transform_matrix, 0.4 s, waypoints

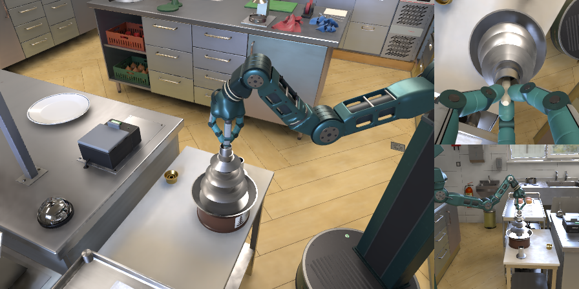R 639 -169 323, 1 0 -100, -66 75 0, 5, tips 0 -12 151, 9 5 151, -9 5 152. Base. Camera 919 497 881, -28 -73 -62, -94 34 2
matrix: -0.754 -0.657 0.009 0.639 -0.657 0.754 0.001 -0.169 -0.007 -0.005 -1.000 0.323; gripper: 0.005; thumb: 0.000 -0.012 0.151; index: 0.009 0.005 0.151; middle: -0.009 0.005 0.152
base: 0.000 0.000 0.000

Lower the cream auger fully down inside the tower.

matrix: -0.763 -0.647 0.001 0.640 -0.647 0.763 0.003 -0.169 -0.003 0.002 -1.000 0.318; gripper: 0.000; thumb: 0.000 -0.002 0.146; index: -0.003 -0.003 0.144; middle: 0.003 -0.003 0.144
base: 0.000 0.000 -0.001
